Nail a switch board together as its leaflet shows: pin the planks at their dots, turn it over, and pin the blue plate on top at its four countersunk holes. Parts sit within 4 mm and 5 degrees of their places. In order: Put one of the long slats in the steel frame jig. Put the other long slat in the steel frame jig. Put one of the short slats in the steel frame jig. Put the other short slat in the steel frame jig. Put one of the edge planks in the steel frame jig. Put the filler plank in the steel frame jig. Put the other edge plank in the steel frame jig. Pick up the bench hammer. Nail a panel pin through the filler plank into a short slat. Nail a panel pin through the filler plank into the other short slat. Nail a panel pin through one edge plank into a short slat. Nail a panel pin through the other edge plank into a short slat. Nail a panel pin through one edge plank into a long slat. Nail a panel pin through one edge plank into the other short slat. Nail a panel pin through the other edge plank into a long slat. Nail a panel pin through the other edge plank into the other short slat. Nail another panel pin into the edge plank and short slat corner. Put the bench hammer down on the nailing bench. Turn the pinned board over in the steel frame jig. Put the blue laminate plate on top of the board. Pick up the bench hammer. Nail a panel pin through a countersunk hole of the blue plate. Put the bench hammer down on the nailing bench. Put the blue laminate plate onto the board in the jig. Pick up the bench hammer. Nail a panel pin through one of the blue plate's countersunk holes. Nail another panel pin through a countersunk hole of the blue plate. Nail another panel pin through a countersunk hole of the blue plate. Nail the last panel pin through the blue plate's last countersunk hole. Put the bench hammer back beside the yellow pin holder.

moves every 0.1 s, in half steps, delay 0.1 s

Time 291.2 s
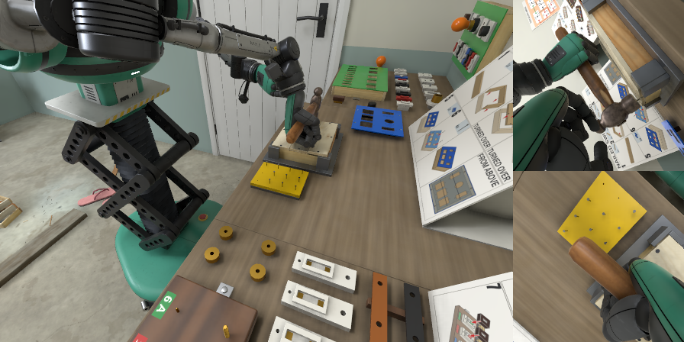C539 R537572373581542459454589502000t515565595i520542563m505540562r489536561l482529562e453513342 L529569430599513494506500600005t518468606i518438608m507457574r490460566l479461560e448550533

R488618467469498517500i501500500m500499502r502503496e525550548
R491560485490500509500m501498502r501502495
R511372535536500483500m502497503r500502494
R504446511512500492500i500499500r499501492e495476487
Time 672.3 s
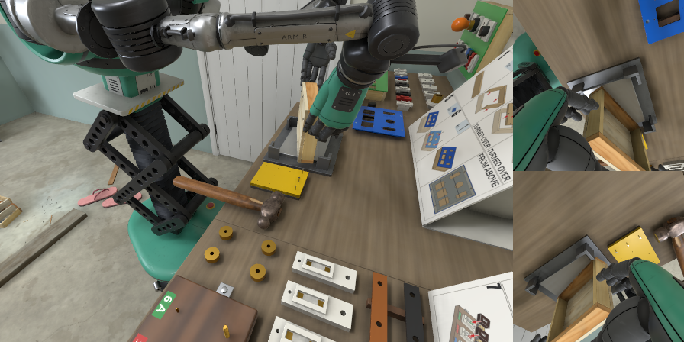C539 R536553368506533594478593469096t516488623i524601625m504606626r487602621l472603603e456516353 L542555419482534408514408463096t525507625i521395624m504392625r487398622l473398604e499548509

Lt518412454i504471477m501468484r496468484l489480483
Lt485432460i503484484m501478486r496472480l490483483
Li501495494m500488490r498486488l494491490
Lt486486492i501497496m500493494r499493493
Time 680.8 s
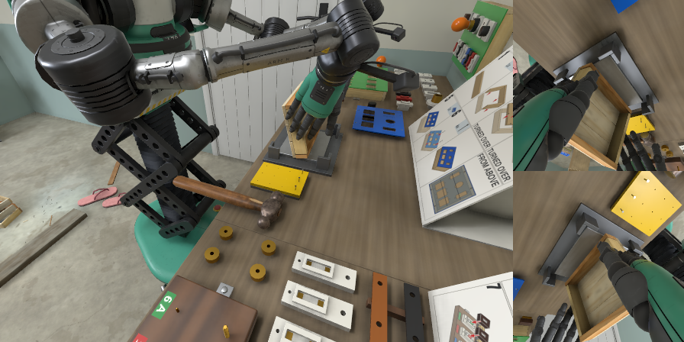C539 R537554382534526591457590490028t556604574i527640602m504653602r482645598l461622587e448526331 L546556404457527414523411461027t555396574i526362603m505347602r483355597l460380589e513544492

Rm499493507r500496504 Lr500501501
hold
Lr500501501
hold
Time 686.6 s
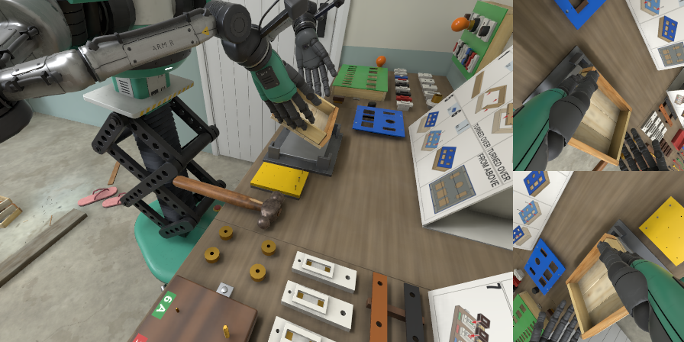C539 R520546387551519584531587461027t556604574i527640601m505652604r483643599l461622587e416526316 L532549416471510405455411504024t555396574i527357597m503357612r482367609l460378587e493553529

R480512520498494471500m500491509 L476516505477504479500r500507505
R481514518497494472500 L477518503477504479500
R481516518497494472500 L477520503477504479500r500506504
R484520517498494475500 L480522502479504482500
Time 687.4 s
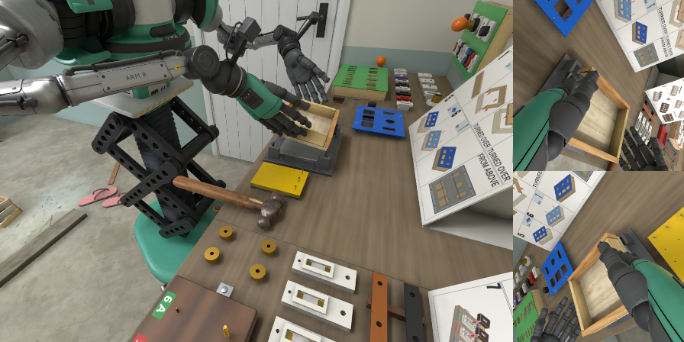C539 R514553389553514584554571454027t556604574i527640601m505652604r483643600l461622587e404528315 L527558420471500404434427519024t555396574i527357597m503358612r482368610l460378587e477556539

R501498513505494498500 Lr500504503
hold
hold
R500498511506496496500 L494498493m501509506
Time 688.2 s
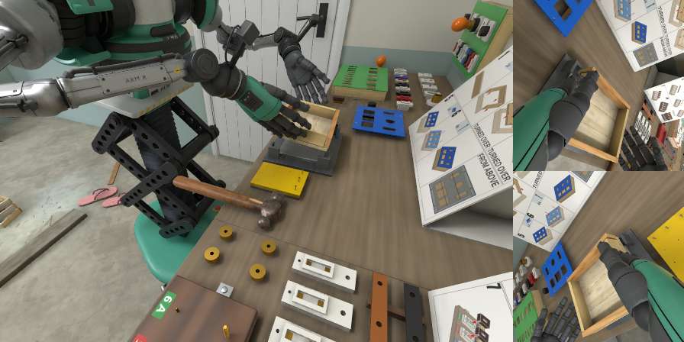C539 R514554389553514584555570454026t556604574i527640601m505651605r483642601l461622587e404528315 L527559420471499404434428521023t555396574i527357597m503359613r482369610l460378587e476557540

R499500506503498497500 L499500497493506501500
Rr500498502 L497500497r500502502
Rm500494506
Rr501497503
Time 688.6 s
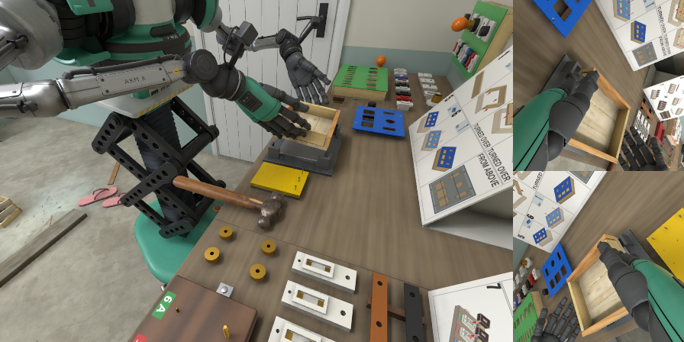C539 R514554388553514583555569453025t556604574i527640601m505649606r482640602l461622587e403529315 L528559421469498405435428523023t555396574i527357597m503359613r482369610l460378587e475557539

Rr501496504
Ri500503496
R503500508504496500500r500496503 L498498495497502503500
R508500508507496503500r500497503 L502498495499502508500
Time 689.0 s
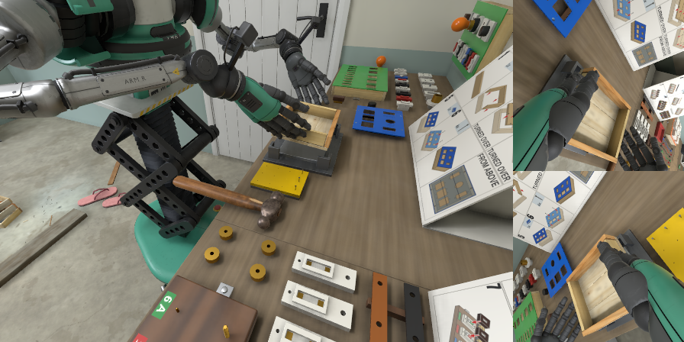C539 R514555388553514583555570453026t556604574i527640601m504649607r483640603l461622587e403529315 L528559421469497405435428523023t555396574i527357597m504359613r482369610l460378587e475557539

R510504507508498506500 L505500493500504509500
R508506508 L503506493m500507505
R503510508m501493506 L498510495
R500510509 L495510496
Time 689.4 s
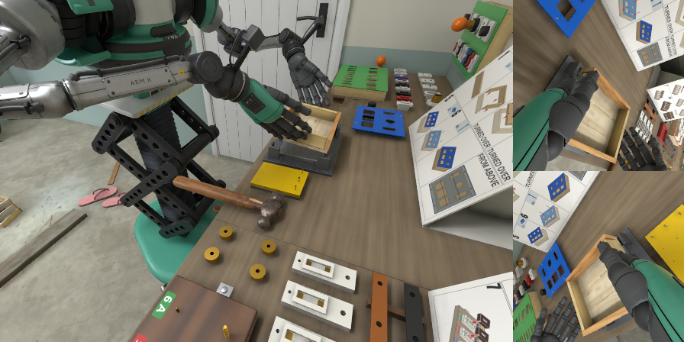C539 R515556388553515583552573455026t556604574i526640601m504649607r483640603l460622586e405529315 L530561420469498405437425522023t555396574i527357597m503359613r482369610l460378587e477557538

R501508512 L495506498
R503506512505496498500 L496502498497502501500r501503502
R502508510510496498500r500497502 L497500497502502501500
R498512504513498495500 L493498490505504498500
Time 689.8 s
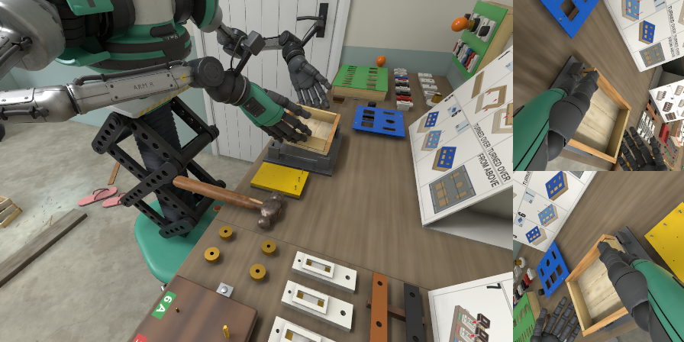C539 R516558389553514584552573455025t556604574i526640601m505649607r483640603l460622586e405530315 L530562421469499405437425521023t555396574i527357597m503359614r482369610l460378587e476558539

R497510501512498492500 L493498486503504497500m500506504r500503502
R502506501r500498502 L497498486
R503504503503498493500 L498502490497504497500
R496508509502498490500 L491508496494504493500
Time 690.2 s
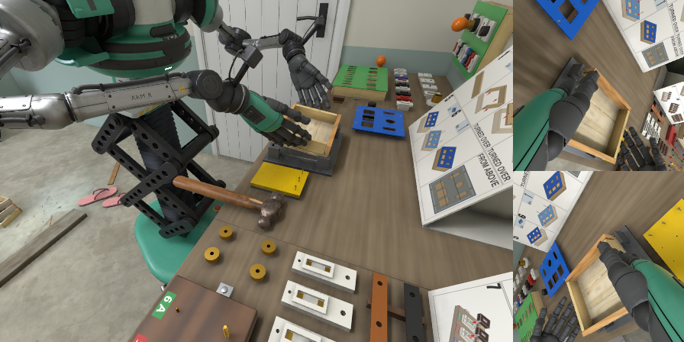C539 R516560387554509584553573458026t556604574i526640601m505649606r483640603l460622586e404531316 L530562420469504405436426518023t555396574i527357597m503360614r482369611l460378587e478557538

R490512513499496487500 L486512498491502490500
R488512512500496485500 L483512499490502489500
R490512513499496487500 L483512499491502492500m500505504
R493512512m500493506r499498502 L486514496
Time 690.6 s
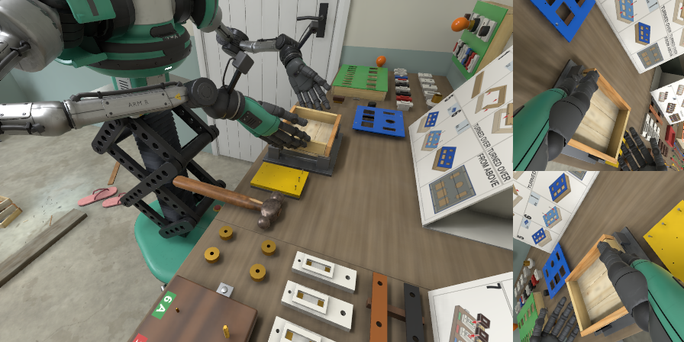C539 R514563388554508584559568455025t556604574i526640601m505649607r483640603l460622586e402533316 L528565420469503405430432520023t555396574i527357597m504360614r483370611l460378587e475558539

R495510511502496495500m499493506 L489512495496504500500
Rm497493506 Lm497505503
Lm496505503
L494504493
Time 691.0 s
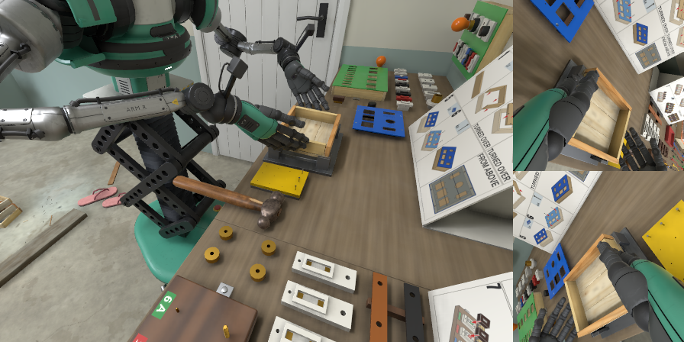C539 R513564388555508583560565454025t556604574i526640601m507648607r483639603l460622586e400534317 L527566421469503405428434521022t555396574i527357597m506361614r483370611l460378587e473558540

Rr500498502
Rm496494506r501497503 Lm496504503
R499498508 L492500492r499502501
R499496508 L490498493m496504503
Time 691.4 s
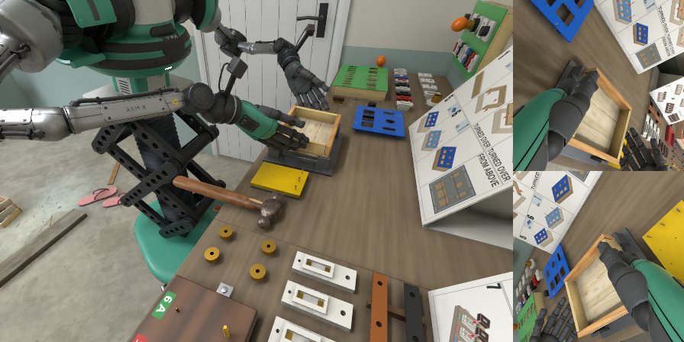C539 R513564388555508583560565454025t556604574i526640601m507648607r483639604l460622586e400534317 L528566421469503405428434521022t555396574i527357597m506361614r483370611l460378587e473558540

R496496509r500498502 L488498493
R494498508 L488498493r500502502
R494500508 L488500493
R494500508m498493506r501497502 L490502493r501503502
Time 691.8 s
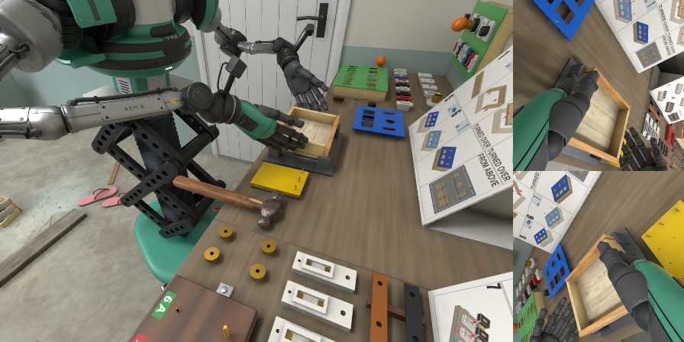C539 R512564388555508583560565455025t556604574i526640601m505648607r483639604l460622586e399534316 L527566421469503405428434521023t555396574i527357597m503359613r482369610l460378587e473558540

R497502507r501497503 L491504496m499506505
R499504508 L491504496
R500504509 L493504495
R500504509m499493506r500497502 L497504497m498507505r500503502
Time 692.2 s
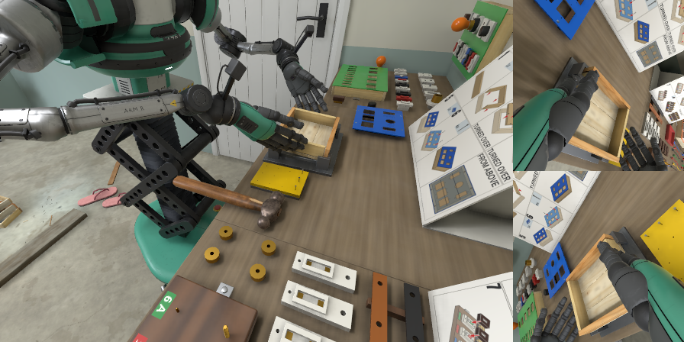C539 R512565388554507584561566455025t556604574i526640601m505648607r484639604l460623586e399534316 L526567421469503405428434521024t555396574i527357597m504358613r483369610l460378587e473558540

Lm499508505
R500500509r500498502
Rm500493506
hold
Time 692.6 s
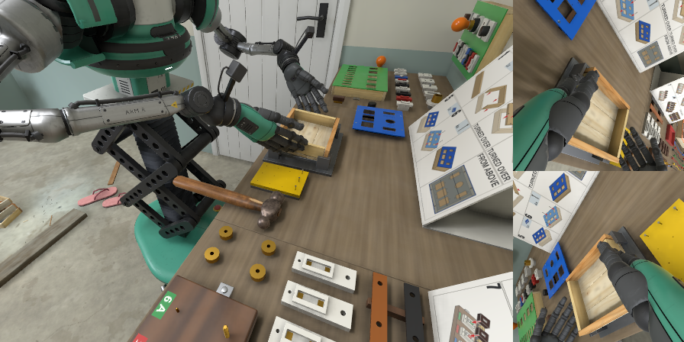C539 R512565388554507584560566455025t556604574i526640601m504648608r483639604l460623586e399534317 L527567421469503405429433521023t555396574i527357597m503360614r483369610l460378587e473558540

Lm499506504
Rr500498502
R500500509 L493502495r500502501
R498502510 L493506495496504500500
R498506510502496496500 L493510497494504499500
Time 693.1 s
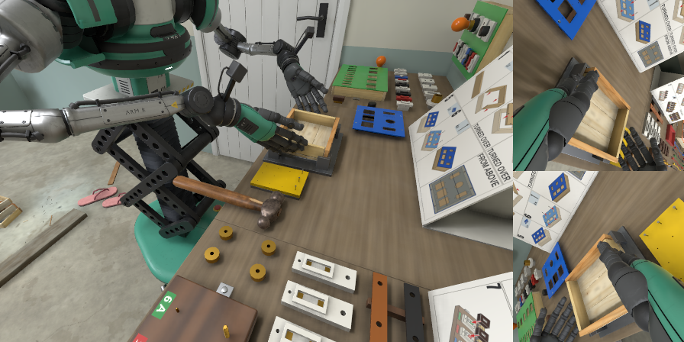C539 R512566388554508584560566455025t556604574i526640601m505648608r483639604l460623586e399535317 L527568421469503405429433521023t555396574i527357597m504360613r483370610l460378587e473558540

R497508512500496496500 L493512497m500506505
R499508513500498496500m500493506 L493512497494502499500m501507505
R498508510502498496500 L493512497r500501502
R498506510502496496500r499498501 L493508497493504501500
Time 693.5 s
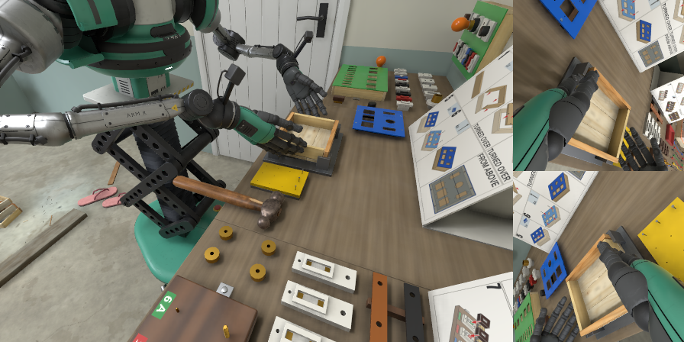C539 R512568389555509583561564453025t556604574i526640601m505648608r483639604l460623586e399536317 L527571421469501405428435523023t555396574i527357597m503359613r482369610l460378587e471560540

hold
R499500506 L495500498m499506504r499502501
R499498502m500493506r499498502 L497500501
R497498497r500498502 L498500504
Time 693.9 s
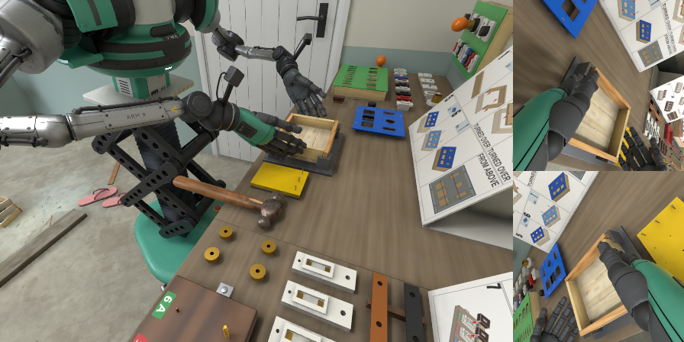C539 R512568389555509583562563453025t556604574i526640601m505648608r483639604l460623586e399537317 L526571422469500405428435524023t555396574i527357597m504360614r483369611l460378587e470560540

R494498493m500493506r500498502 L500500509
R491498490m500493506r502493505 L503498514m499506504r500507504
R491498485m500493506 L504496517
R492496483m500494505 L506494516m500503502
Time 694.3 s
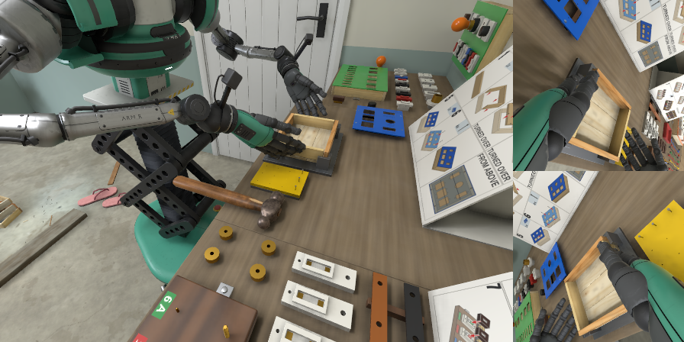C539 R510568387554508584562564454022t556604574i526640601m505642613r484633608l460623586e397535317 L527571424468499405428435525020t555396574i527357597m503366618r482374614l460378587e469560540

R494494484r501499501 L506494516500500500500
R494494489m500498501 L506496511
hold
R499500497
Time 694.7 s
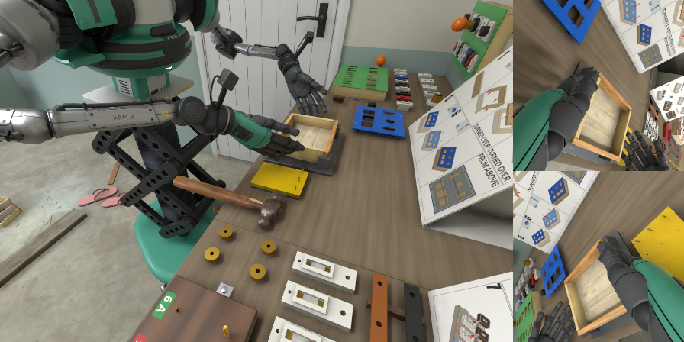C539 R509567384553507584563564455020t556604574i526640601m505637616r485631610l460623585e395532316 L528570427467499405428435525019t555396574i527357597m503367619r482377615l460378587e468559542

L500498500
hold
hold
hold
R500470500 L500488500
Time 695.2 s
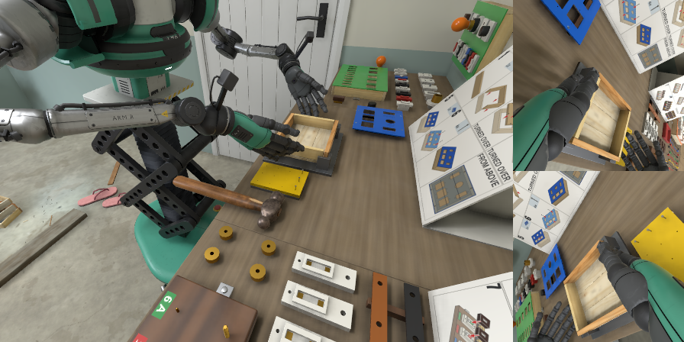C539 R509567384553507584563564455020t556604574i526640601m505637616r485631610l460623585e395532316 L528570427467499405428435525019t555396574i527357597m503367619r482377615l460378587e469559542

R501440498 L500474500
R501416492493498501500 L500456500e515478511
R500416489484494502500 L498446499e519474512
R498442484475490502500 L502438501501502498500
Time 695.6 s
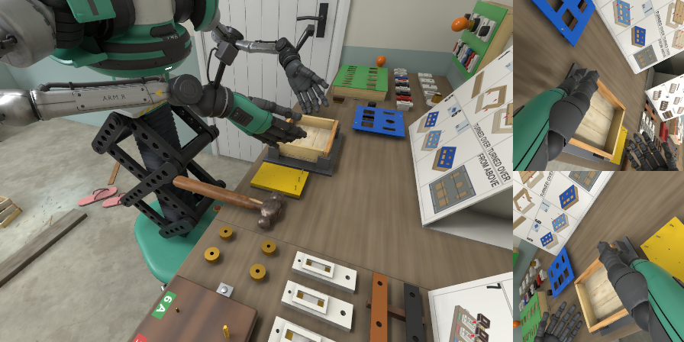C539 R509555383553510584563563454020t556604574i526640601m505637616r485631610l460623585e394527315 L528564427468499405428435525019t555396574i527357597m503367619r482377615l460378587e470557543

R497480481468486503500 L504438500504504495500
R498502480465482504500 L509454500510506491500
R498506480465482506500 L513474501515506487500
R499506478463484506500 L516492503515508485500
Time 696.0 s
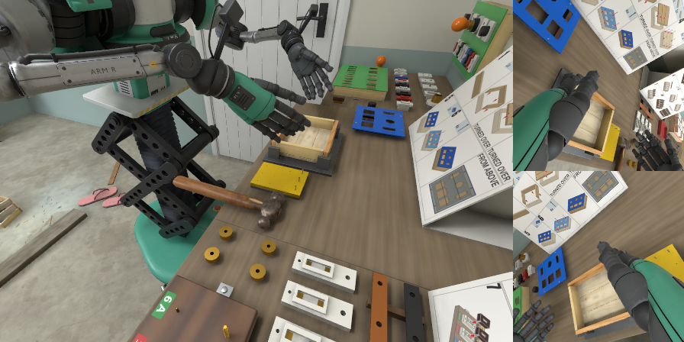C539 R508552379544530585566554447020t556604574i526640601m505637616r485631610l460623585e394522314 L529554427465505406426437524019t555396574i527357597m503367619r482377615l460378587e475551544

R498506480463484504500 L516500503515508485500
R498506480463482504500e514490497 L516502503517508486500
R498506480463482506500 L516502503517508486500
R497506481463484506500 L516502503517508486500
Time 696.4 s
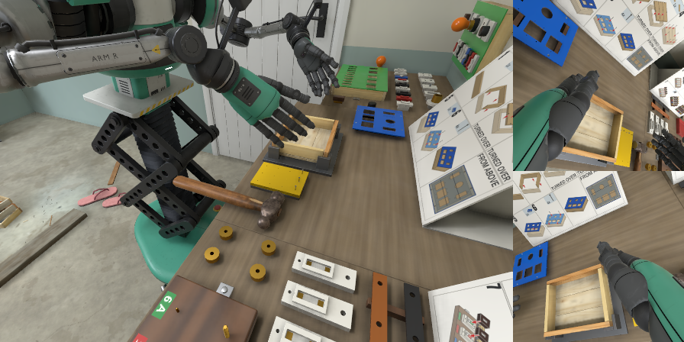C539 R507554374533553579571542443020t556604574i526640601m505637616r485631610l460623585e397521314 L533554427461519410421442522019t555396574i527357597m503367619r482377615l460378587e480548543

R497506481463484506500 L514504502515508485500
R497506481463484504500 L514504502515508485500
R497506481463484504500 L514502502517508486500
R497508481463484504500 L514502502517508486500
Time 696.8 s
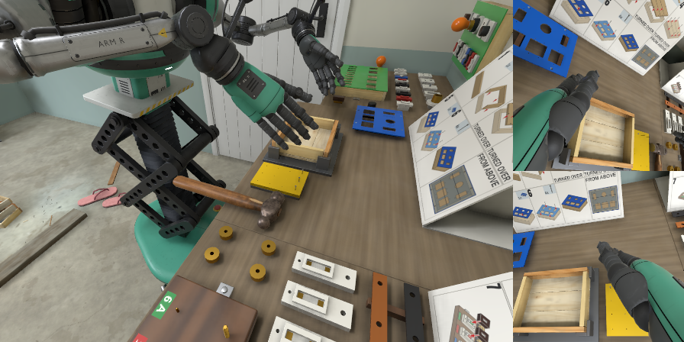C539 R506556370522572565576529442020t556604574i526641601m505637616r485631610l460623585e400520314 L536556428459533415417448520019t555396574i527357597m503367619r482377615l460378587e485546542

R497508481463484506500 L514502502517508486500
R496508483465484506500 L514502502517508486500
R496508483465484506500 L514502502517508486500
R496508483463484506500 L514504502515508485500
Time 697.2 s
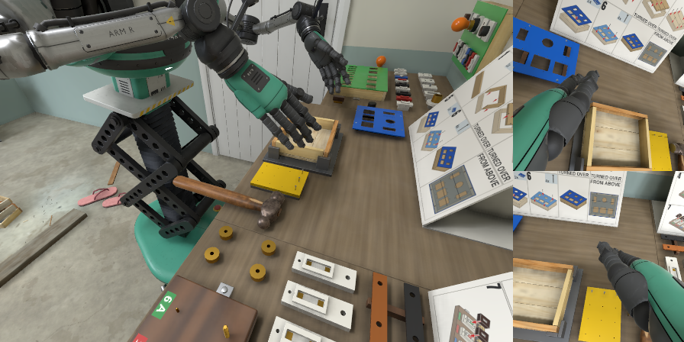C539 R505558366513587547581518444020t556604574i526641601m505637616r485631610l460623585e405520314 L539557429458547423413454519019t555396574i527357597m503367619r482377615l460378587e489545539

R498508484463484506500 L514502502515508485500
R497508486463482504500 L514502502515508485500
R496510485463482504500e519492502 L514502502517508486500
R494510484463484506500 L513502501517508486500
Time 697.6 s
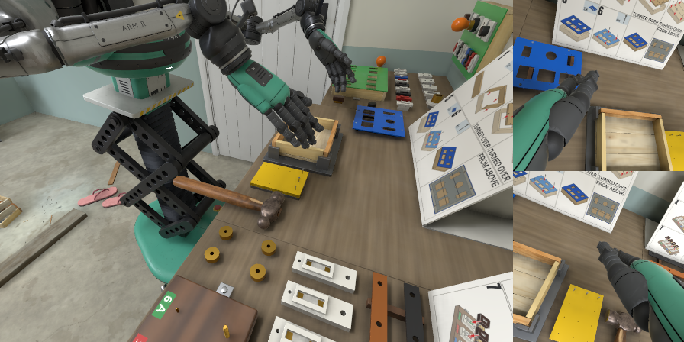C539 R505561361505597524587507451020t556604574i526641601m505637616r485631610l460623585e409520314 L542558429459560431410461520019t555396574i527357597m503367619r482377615l460378587e492545536

R494510484465482504500 L513502499517508486500
R490510489472476503500 L513504499515508485500
R483510495482468501500 L513504501515508485500
R477508499492464499500 L513504501517508486500
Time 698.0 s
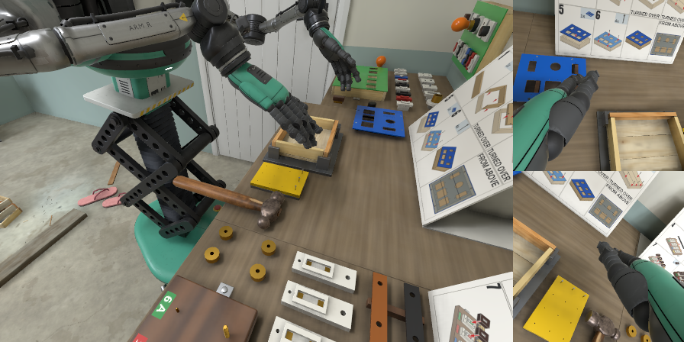C539 R503563358501600503593500464020t556604574i527641601m505637616r485631610l460623585e411519314 L545559430462571441408468521019t555396574i527357597m503367619r482377615l460378587e496544533

R473506501498462499500 L513502501517508486500
R473504501501460498500 L513502501517508486500
R472504503501460498500 L514504502515508485500
R472506503501460498500 L514504502515508485500
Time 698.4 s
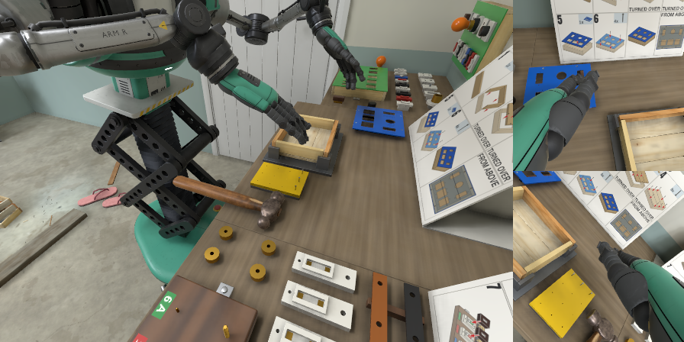C539 R498564358501600500600499490020t556604574i527641600m505637616r485631610l460623585e402518314 L548561431467581452406475523019t555396574i527357597m503367619r482377615l460378587e499544530

R474506504501460498500 L513504501517508486500
R474504504503460499500 L513504499517508486500
R474504504503460499500 L513504499517508486500
R472506503503460499500 L513504501515508485500
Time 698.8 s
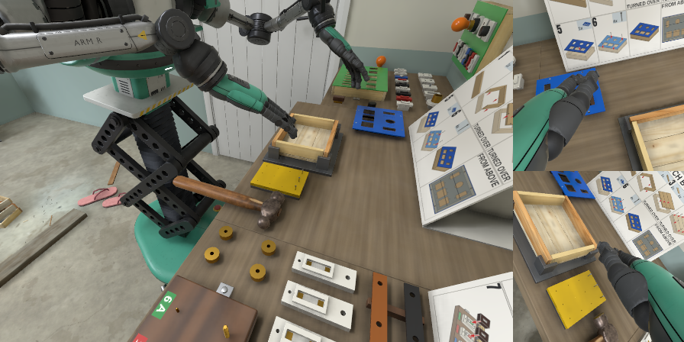C539 R492565359502600501598498519020t556604574i527641600m505637616r485631610l460623585e393517314 L551562431473589463405482526019t555396574i527357597m503367619r482377615l460378587e501543527

R472506503501460498500 L513504501515508485500
R473506501501460498500 L513504501517508486500
R475506502501460498500 L513504501517508486500
R475506502500460500500 L513504501517508486500
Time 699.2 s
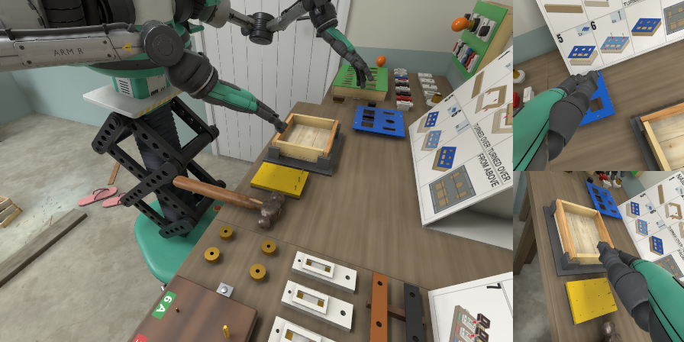C539 R487567360503600502589496545020t556604574i527641600m505637616r485631610l460623585e387516315 L554563432480595475405488530019t555396574i527357597m503367619r482377615l460378587e504542524

R474506504500460500500 L511506500515508485500
R474504504502460501500 L512504499515508485500
R472506503503460499500 L511506500515508485500
R472506503501460498500 L513504501515508487500
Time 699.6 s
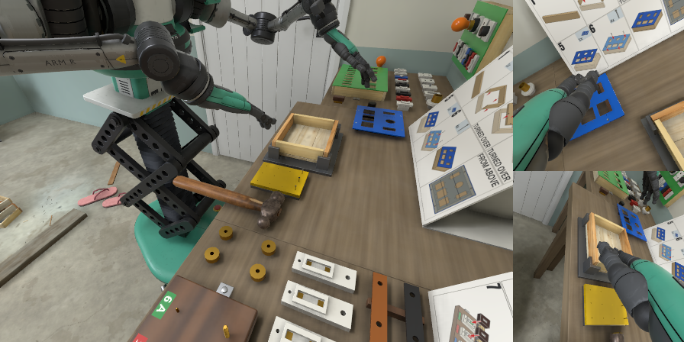C539 R482568361503600503573496568020t556604574i527641600m505637616r485631610l460623585e385516316 L557564432489599487406494534019t555396574i527357597m503367619r482377615l460378587e505542522

R473506501501462498500 L511504500514508489500
R477504503500464500500 L508504501513506490500
R479504504500466500500 L506504501510504491500
R483504504500472500500 L506502501508504492500
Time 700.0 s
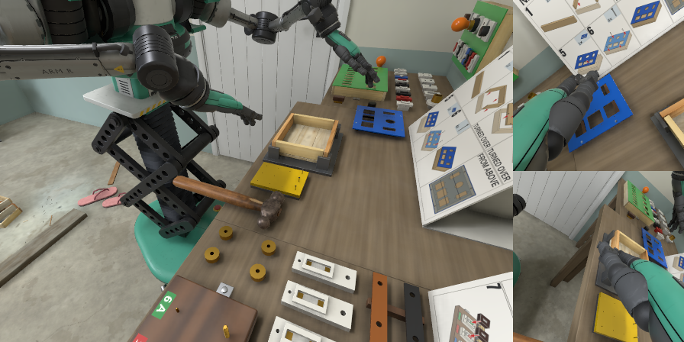C539 R477569361503600504552495585020t556604574i527641600m505637616r485631610l460623585e385516316 L559565433497600497408498539019t555396574i527357597m503367619r482377615l460378587e507541520

R488502501500480500500 L504502500505502493500
R493502501
hold
hold
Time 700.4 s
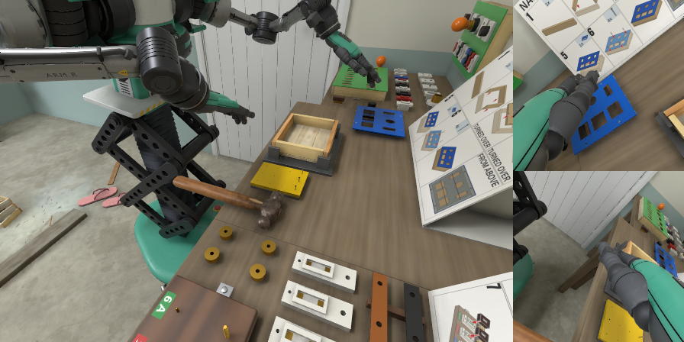C539 R475570362503600504542495591020t556604574i527641600m505637616r485631610l460623585e386516315 L560566433500600500408500540019t555396574i527357597m503367619r482377615l460378587e507541519

hold
Lt503502501i499501502m500501501
Lt519519512i496509510m500522508r501509504l500501500
Lt522548531i492521519m500559502r503545505l502520514
Lt500576544i491530522m502582469r507577479l511561513
Lt456589539i493528516m503562454r506566454l518578482
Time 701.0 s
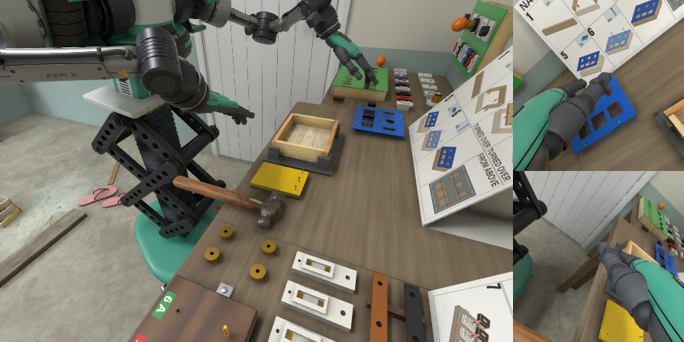C539 R475570362503600504542495591020t556604574i527641600m505637616r485631610l460623585e386516315 L560566433500600500408500540019t573414586i523366607m503394627r484393621l461383592e507541519

Lt445570521i496518509m502527460r506533448l513556460
Lt459541503r501507470l511520464
Lt482519497m500502493r500501489l505502485
Lt490507498m500500495l502500494
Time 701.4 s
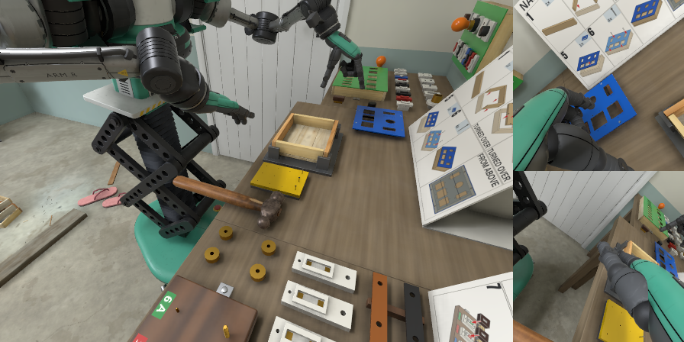C539 R475570362503600504542495591020t556604574i527641600m505637616r485631610l460623585e386516315 L560566433500600500408500540066t525505625i515393623m506456580r490459569l478461566e507541519

L512502499t493494501i500506502l501500496
L532508497t496487501i500511502
L557514494i500511501
L579518493t500490500i500512500l500500499
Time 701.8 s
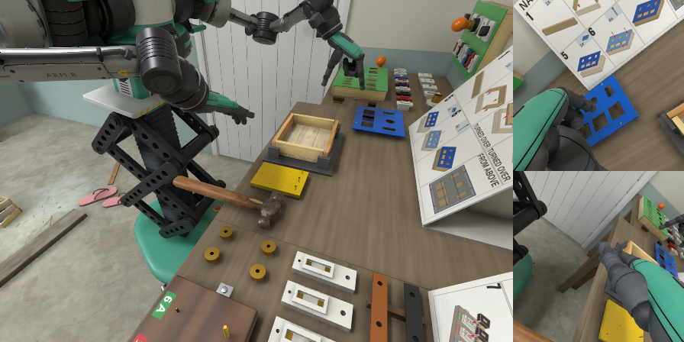C539 R475570362503600504542495591020t556604574i527641600m505637616r485631610l460623585e386516315 L562566433500600500408500540061t515504625i515400625m506456575r490460566l479461560e507542518

L592520490t500490500i500511500
L596522490t500489500i500512500
L596526490t500489500i500512500
L593534493t500501500i500501500e520490445
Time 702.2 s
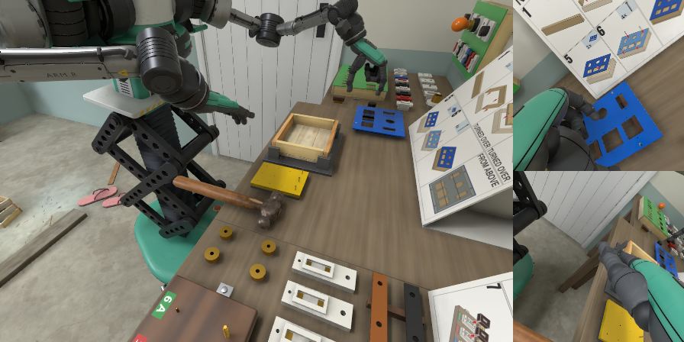C539 R475570362503600504542495591020t556604574i527642600m505637616r485631610l460623585e386516315 L580571431499600500408499540040t515491625i515415626m506456575r490460566l479461560e511542509

L575544493t500493499i500507499m500500498r500500499l500500499
L548556495t500501500i500503500m500500499r500500499l501500500
L521558496t500497500i500504500r500499500l501500500
L506550501t500497500i500503500r500500501
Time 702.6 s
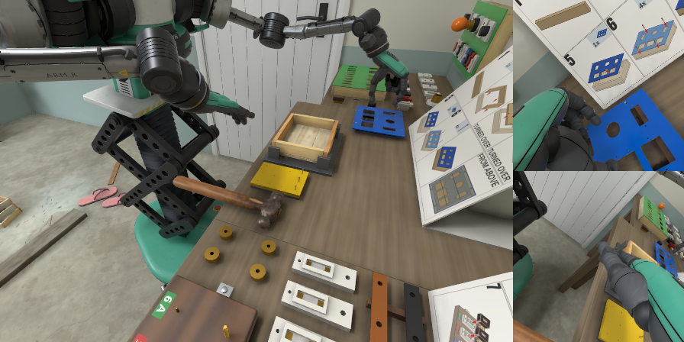C539 R475570362503600504542495591021t556604574i527642599m505637616r485631610l460623585e386516315 L595579429499600500408499540030t515485624i515424625m506456573r490460566l479461559e514541499

L502530501t500485498i501514498m500500498r500500498l500499498
L499516502t500499500i500501500m500500501r500501500l499500500
Lt500501500i500496500l500500501
Li499493501r500500501
